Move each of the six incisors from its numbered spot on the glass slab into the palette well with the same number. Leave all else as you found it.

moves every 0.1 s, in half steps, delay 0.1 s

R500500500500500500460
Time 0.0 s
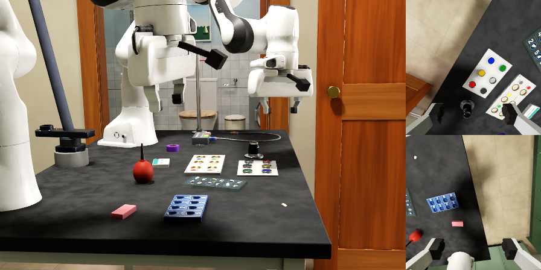C511 R484527452504600502466503406080e389422503 L553548578497600491411493454080e492444669

R503504509500504498460 L503498509
R505510523499508496460 L505498519
R510516542495514493500 L508496529
R514522557494522489460 L511494536
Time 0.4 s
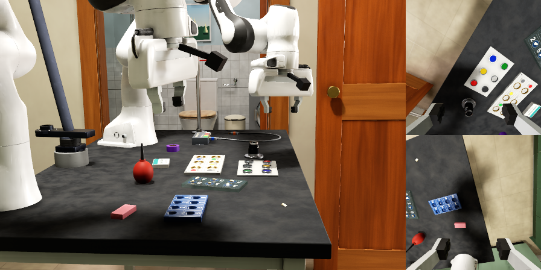C511 R485528456506600501462503408057e388422503 L554547580497600491411493455080e491444670

R515530571492526487470 L514492543
R518534580492530485500 L513492545
R519536586490532484500 L513492548
R519538586488532484500 L513492548
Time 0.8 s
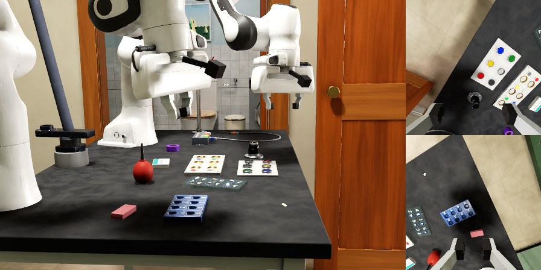C511 R489535472515599492443502418020e388422506 L557546590497600490411493455080e489441674

R518538582488530486500 L513494547
R515536573490526488500 L512494542
R516534569490524488500 L512494538
R514534567489526490500 L511494534
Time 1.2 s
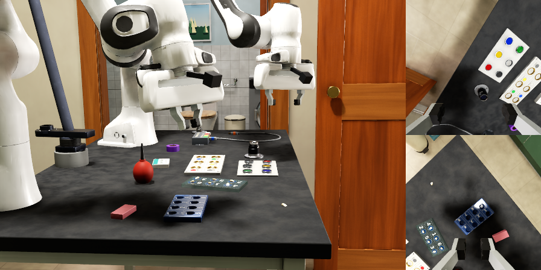C511 R493543489521595478425501433020e394422509 L560544600497599490411493455080e487438678

R514534567489526492500 L509494534
R515538571487526492500 L507496531
R516544577485530492500 L508496529
R518548580483532491500 L507496521
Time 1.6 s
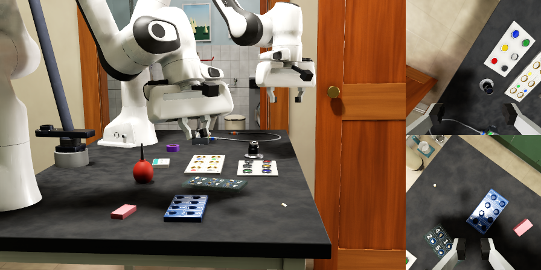C511 R496551505521591464413500451020e404424511 L562543607497599490411493455080e485437681

R518550578483532491500
R515554575483532493500
R513556573483532495500
R511556560484528498500
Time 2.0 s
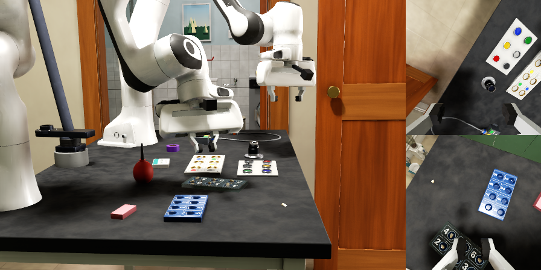C511 R500563522514584448403500475020e421430515 L562543609497600490411493455080e484436682

R507554546486524498500
R504546529488518498500
R502536514492512499500
R501524504496508499500
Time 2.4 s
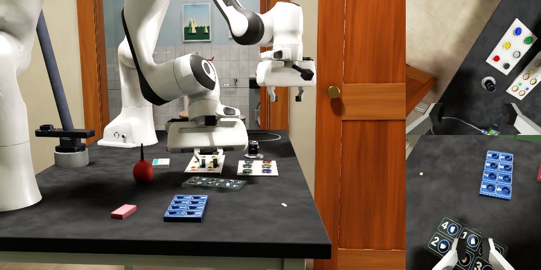C511 R502574531505579438400500492020e436440521 L562543609497600491411493454080e484436682

R502514502
hold
R500502500500500500500
hold
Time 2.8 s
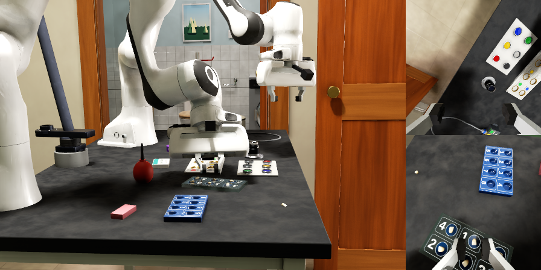C511 R502577531503578437400500495020e439443522 L563543609497600491411493454080e484436682

hold
hold
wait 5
R498514500500498500492
R498528502
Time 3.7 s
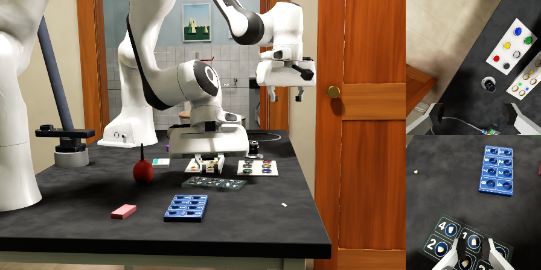C511 R502577531503578437400500495020e440443522 L562543609497600491411493454080e484436682

R498528502e519518497
R500518500
R500512498
R500508500
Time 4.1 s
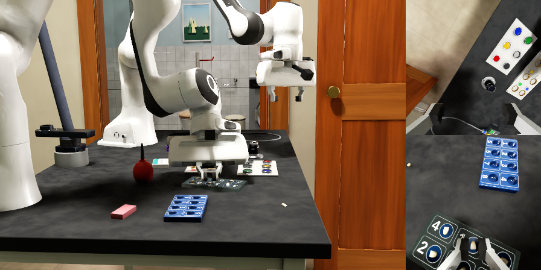C511 R502582531504578437400500494012e443446522 L562543609497600491411493454080e484436682

hold
R500502502
R500502502500500498496
hold
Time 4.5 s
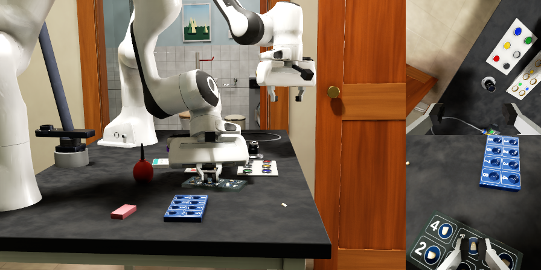C511 R502583531504578437400500494012e444447522 L562543609497600491411493454080e484436682

hold
R500500498500500502497
hold
R500502500500500500500
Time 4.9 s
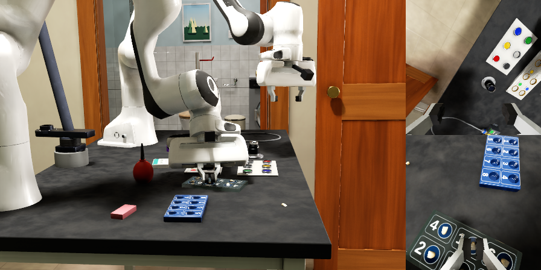C511 R502583531504578437400500494006e444447522 L562543609497600491411493454080e484436682

hold
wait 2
R497488493500496500500
R496476485500490500500
R491468468500486500500 L500500500
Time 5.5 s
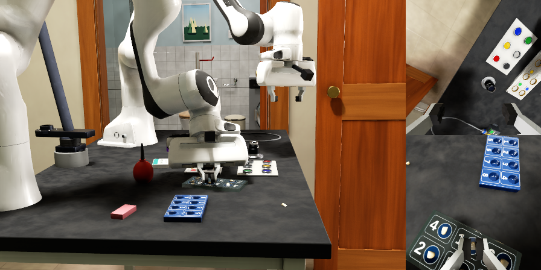C511 R502583531504578437400500493006e443446522 L562543609497600491411493454080e484436682

R484468449500482500500
R478472430500478500500
R474478419500474500500
R473484411500474500500
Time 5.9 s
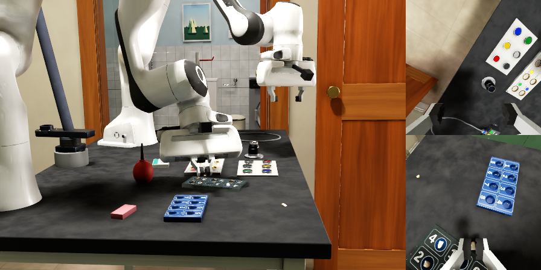C511 R498575520514577438402500478006e434438518 L562543609497600490411493454080e484436682

R473488411500474500500 L500500500
R471494411500474502500
R471498413500474502500
R471500415500474500500
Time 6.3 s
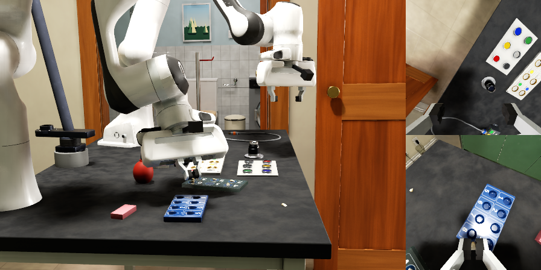C511 R493573503526577442408501460006e426432511 L562543609497600490411493454080e484436682

R474502421500476500500
R476508432500480502500
R482510443500484502500
R486512457500488500500
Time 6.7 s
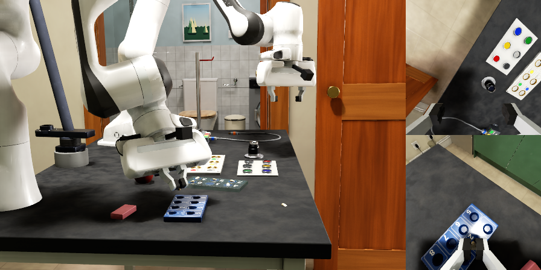C511 R485573484537578449419500441006e423431504 L562543609497600490411493454080e484436682

R492512472500492500500
R496510485500494500500
hold
R500502500
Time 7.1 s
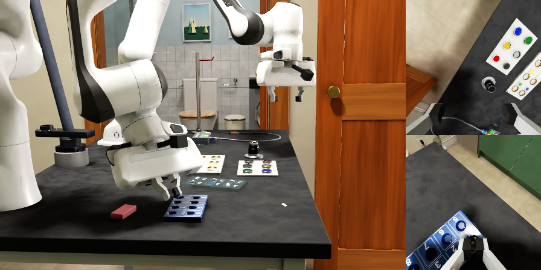C511 R483576477541578453424501435006e424432501 L562543609497600491411493454080e484436682

R500502500
R500502500
hold
hold
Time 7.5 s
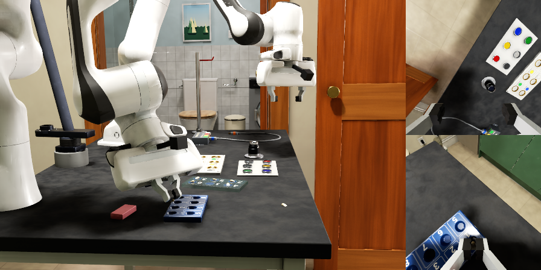C511 R483576477541578453424501435006e424433501 L562543609497600491411493454080e484436682

R498512502
R498524502
R498526502
R500518502
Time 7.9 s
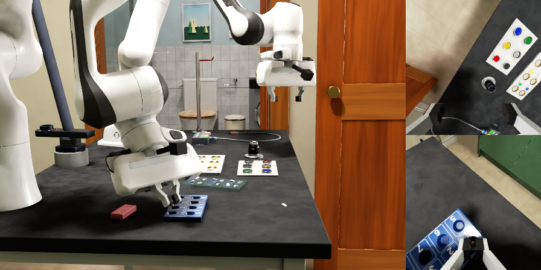C511 R483579477541578453424501435006e427434500 L562543609497600491411493454080e484436682

R500512500
R500508498
hold
R500500500498500500514
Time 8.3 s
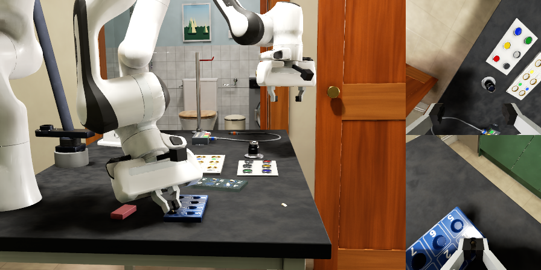C511 R483582477541578453424500435006e430436499 L562543609497600491411493454080e484436682

hold
hold
hold
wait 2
R501488506502498500500
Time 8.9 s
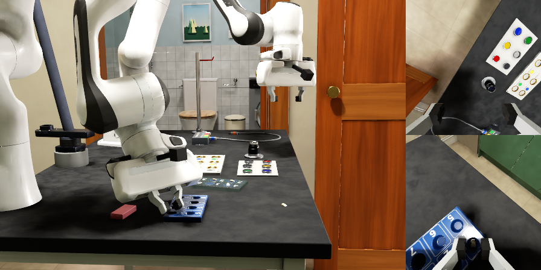C511 R483582477541577452424500435020e430436499 L562543609497600491411493454080e484436682

R504476517502496502500
R507470535502496502500
R508472556504494503500
R511476576504490503500
